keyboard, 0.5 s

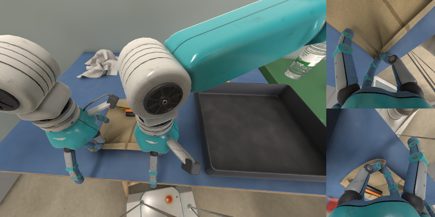R -13 304 113, 0 100 0, -99 0 10, 0, tips 0 -3 124, 76 0 122, 0 9 124, -75 0 122. L -173 304 120, 1 100 0, 100 -1 -10, 0, tips 0 5 124, 75 0 122, 0 -8 125, -76 0 122. Base. Head -9 52. Camera 344, 0 79 62, 100 0 0

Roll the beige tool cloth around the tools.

R> f10 s5 L> f10 s5
